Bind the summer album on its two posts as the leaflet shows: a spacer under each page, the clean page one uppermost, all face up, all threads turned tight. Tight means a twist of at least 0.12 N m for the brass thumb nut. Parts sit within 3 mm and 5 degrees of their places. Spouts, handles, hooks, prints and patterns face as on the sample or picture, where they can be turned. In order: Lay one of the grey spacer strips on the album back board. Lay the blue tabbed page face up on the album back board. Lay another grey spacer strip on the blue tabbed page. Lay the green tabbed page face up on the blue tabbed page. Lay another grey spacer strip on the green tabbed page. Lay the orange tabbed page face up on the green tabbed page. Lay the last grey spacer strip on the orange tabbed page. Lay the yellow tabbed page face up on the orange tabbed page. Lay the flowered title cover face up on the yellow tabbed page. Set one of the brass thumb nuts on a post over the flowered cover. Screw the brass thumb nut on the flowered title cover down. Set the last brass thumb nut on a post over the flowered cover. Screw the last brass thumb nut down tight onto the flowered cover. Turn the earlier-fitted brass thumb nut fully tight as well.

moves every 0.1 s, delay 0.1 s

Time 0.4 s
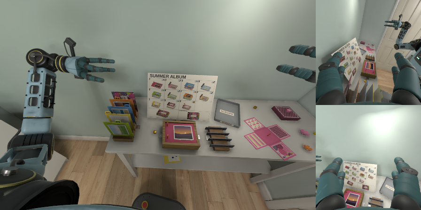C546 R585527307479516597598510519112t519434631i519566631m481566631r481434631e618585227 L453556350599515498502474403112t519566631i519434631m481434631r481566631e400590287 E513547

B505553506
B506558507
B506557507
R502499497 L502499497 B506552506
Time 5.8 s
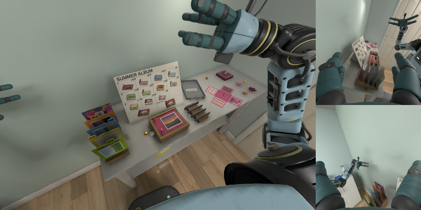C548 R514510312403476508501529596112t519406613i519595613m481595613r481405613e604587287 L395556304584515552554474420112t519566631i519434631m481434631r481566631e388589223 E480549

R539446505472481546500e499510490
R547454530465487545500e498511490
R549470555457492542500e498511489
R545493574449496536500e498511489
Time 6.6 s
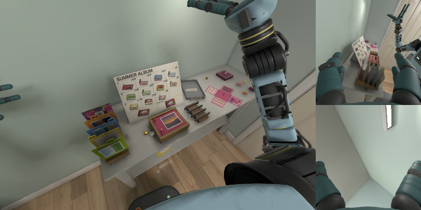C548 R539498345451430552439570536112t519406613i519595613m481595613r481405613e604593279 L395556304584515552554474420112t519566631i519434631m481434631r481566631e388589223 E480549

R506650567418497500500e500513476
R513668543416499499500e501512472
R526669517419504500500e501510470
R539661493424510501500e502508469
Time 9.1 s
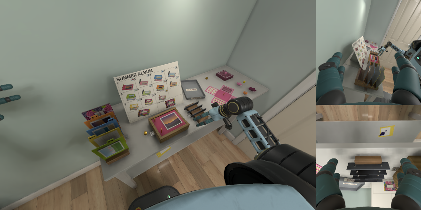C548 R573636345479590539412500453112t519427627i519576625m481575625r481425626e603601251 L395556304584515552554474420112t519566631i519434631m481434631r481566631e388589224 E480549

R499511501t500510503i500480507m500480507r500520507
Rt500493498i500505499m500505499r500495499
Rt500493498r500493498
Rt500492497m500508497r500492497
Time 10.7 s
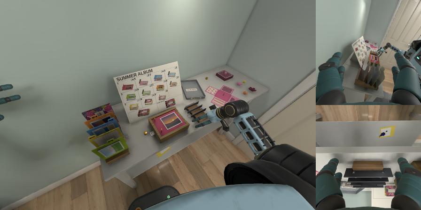C548 R573640345479590539412500453112t519429628i519571628m481571628r481429628e602602250 L395556304584515552554474420112t519566631i519434631m481434631r481566631e388589224 E480549

R500501500t500506503i500494503
Rt500506501i500494501m500496501r500503501
Rt500502501i500497501m500494502r500506502
R500500499t500504502i500492503m500488504r500512504
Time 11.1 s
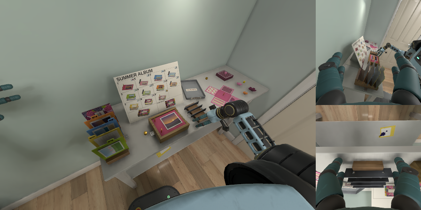C548 R572641345479590539412500453112t519436631i519564631m481566630r481433630e602602251 L395556304584515552554474420112t519566631i519434631m481434631r481566631e388589224 E480549

Rt500508503i500487504m500481505r500519505
Rt500510503i500483504m500477505r500523505
Rt500508502m500478505
Rr500522505
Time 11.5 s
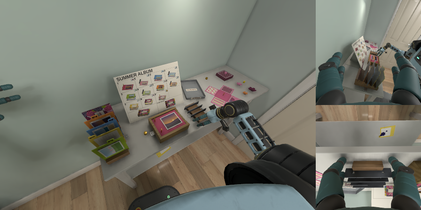C548 R572640345479590539412500453089t519445634i519550635m481564630r481435630e602602250 L395556304584515552554474420112t519566631i519434631m481434631r481566631e388589224 E480549

Ri500495501
hold
hold
R500491500500500500500
R500481500
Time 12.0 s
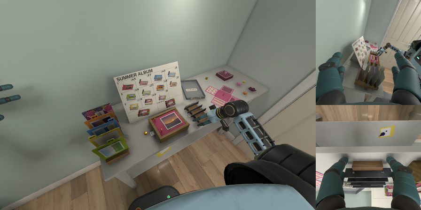C548 R572640345479590539412500453086t519446635i519549636m481564631r481435630e602602251 L395556304584515552554474420112t519566631i519434631m481434631r481566631e388589224 E480549

R495471500496503501500
R490469498492506503500t500502500i500497500m500479504r500521504
R484473497487509504500t500491496i500516495m500512497r500488497e499499530
R481479496485511505500r500484496
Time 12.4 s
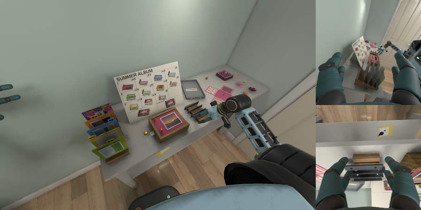C548 R571633345479591536410497456082t519447635i519546636m481545635r481454635e603601254 L395556304584515552554474420112t519566631i519434631m481434631r481566631e388589224 E480549

R479482497483512505500
R479484496482512505500e499493536
R479484497482513505500e504487536
R479484497482513506500e506482533
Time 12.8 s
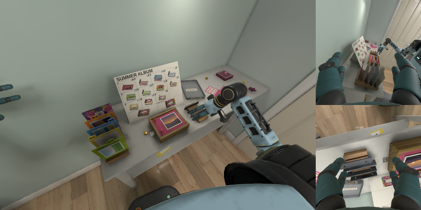C548 R563625344477596519405483473107t519438631i519561631m481561632r481439631e603599269 L395556304584515553554474420112t519566631i519434631m481434631r481566631e388589223 E480549

R479484497483513506500e505481532
R479484497483512506500e503481530
R479485496482512505500e502482528
R479486497482513506500e499483527
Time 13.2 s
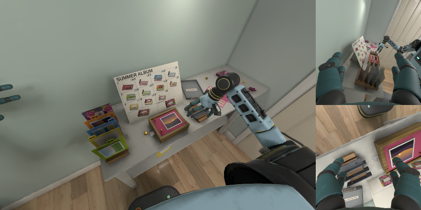C548 R556621343474596504404474490108t519437631i519562631m481562631r481438631e604594277 L395556304584515553555474420112t519566631i519434631m481434631r481566631e388589223 E480549

R479488496482513506500e497486523
R479491496483513506500e496489520
R478493495483513506500e495491518
R477495495483513506500e494493516
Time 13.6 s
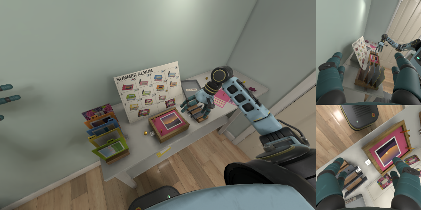C548 R547616341466593487406468514108t519437631i519562631m481562631r481438631e603588286 L395556304584515553555474420112t519566631i519434631m481434631r481566631e388589223 E480549

R477497495483513506500e494494514
R477499495483513506500e494496512
R478501494482513506500e494497510
R478501494482513506500
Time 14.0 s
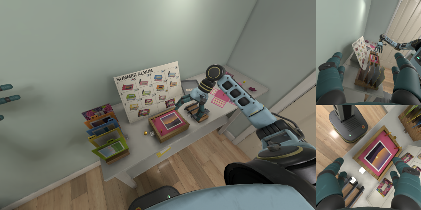C548 R539615339457586474412467535108t519437631i519562631m481562631r481438631e602586291 L395556304584515553555474420112t519566631i519434631m481434631r481566631e388589223 E480549

R478501494483513506500
R477501494483513506500
R477501494483513505500
R478502494483512505500
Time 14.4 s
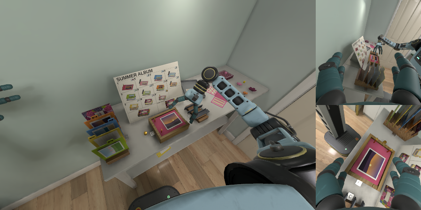C548 R531616337446576464422471555108t519437631i519562631m481562631r481438631e598590292 L395556304584515553554474420112t519566631i519434631m481434631r481566631e388589223 E480549

R478502494483512505500
R478502494483513506500
R478502494482513506500
R478502494482513506500
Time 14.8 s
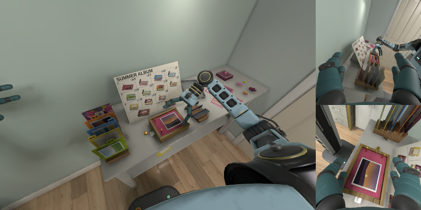C548 R524616336438566458431479569108t519437631i519562631m481562631r481438631e595593292 L395556304584515552554474420112t519566631i519434631m481434631r481566631e388589223 E480549

R479502494483513505500
R479502494483513505500
R481503494484512505500
R483502495486511505500
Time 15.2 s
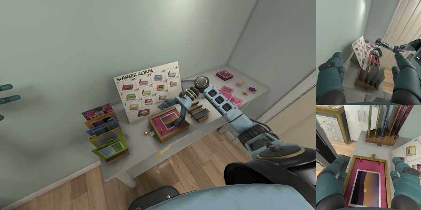C548 R516617334427553456444491583108t519437631i519562631m481562631r481438631e591597290 L395556304584515552554474420112t519566631i519434631m481434631r481566631e388589223 E480549

R489502496491507503500
R495500498
hold
hold
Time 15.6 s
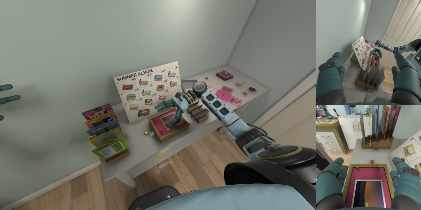C548 R511617333421544458453500588108t519437631i519562631m481562631r481438631e590600288 L395556304584515552554474420112t519566631i519434631m481434631r481566631e388589223 E480549

hold
R508500501500506497500t500490497i500510497m500510497r500489497
R517501503499511495500m500510497
R525501505498516492500m500509497
R529501507497518491500i500504498m500504498
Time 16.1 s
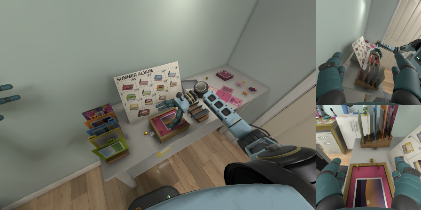C548 R513617334420546462458502591112t519430629i519568630m481568630r481431629e592599287 L395556304584515552554474420112t519566631i519434631m481434631r481566631e388589223 E480549

R530501508497519490500r500499499
R530501508497520490500
R529501507497520489500
R529501507497520489500
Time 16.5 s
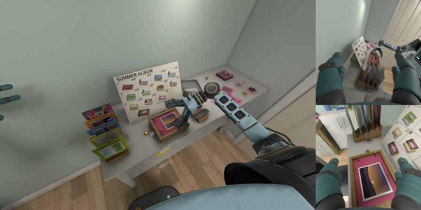C548 R524618337419555481483510598112t519428628i519572628m481572628r481428628e604594278 L395556304584515552554474420112t519566631i519434631m481434631r481566631e388589223 E480549

R529501507497519490500
R529501508497519490500
R528501508497519490500
R528501508497520490500
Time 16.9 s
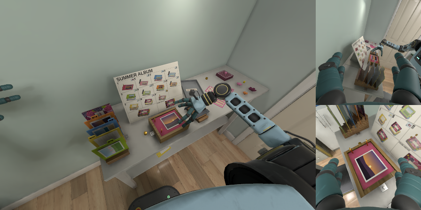C548 R534619340424565497508514599112t519428628i519572628m481572628r481428628e610589273 L395556304584515552554474420112t519566631i519434631m481434631r481566631e388589223 E480549

R528502507497520490500
R529502507497520489500
R528503508497520489500e510487490
R527504509497520489500
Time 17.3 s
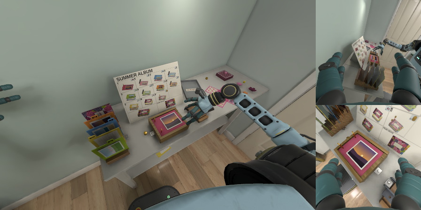C548 R543620343432572510530516594112t519428628i519572628m481572628r481428628e613586269 L395556304584515552554474420112t519566631i519434631m481434631r481566631e388589223 E480549

R526506509497519490500
R526508509497519490500
R526509510497520489500
R525510510497520489500
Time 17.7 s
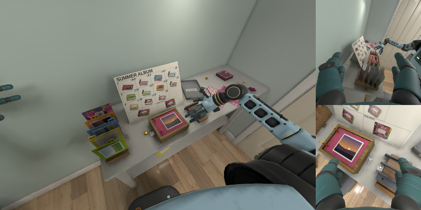C548 R554622347447582523556514582112t519428628i519572628m481572628r481428628e616582266 L395556304584515552554474420112t519566631i519434631m481434631r481566631e388589223 E480549

R524511510497520489500
R524512510497520489500
R524512511497520489500
R523512511497519489500
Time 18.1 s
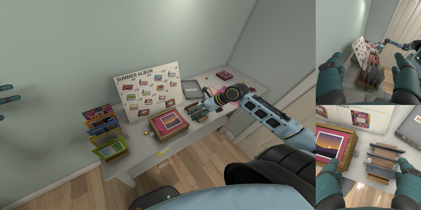C548 R562627351464588530575508565112t519428628i519572628m481572628r481428628e617580267 L395556304584515552554474420112t519566631i519434631m481434631r481566631e388589223 E480549

R521510510498517491500
R517508507498514492500e502490510
R511505504499509495500e502492506
R505502501
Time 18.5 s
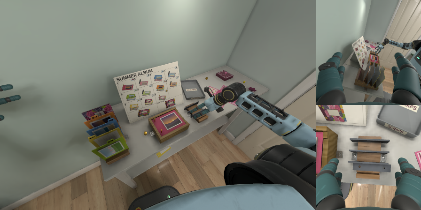C548 R570630355480592533587501549112t519428628i519572628m481572628r481428628e617577270 L395556304584515552554474420112t519566631i519434631m481434631r481566631e388589223 E480549

hold
hold
hold
hold
R499505501
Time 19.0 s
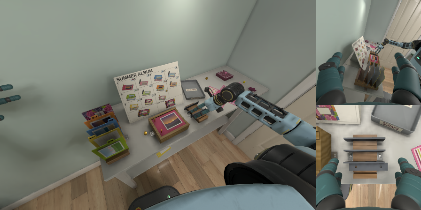C548 R570631355482593533588500547112t519428628i519572628m481572628r481428628e617576270 L395556304584515552554474420112t519566631i519434631m481434631r481566631e388589223 E480549

R498510503
R497514505
R497515505
R497515504
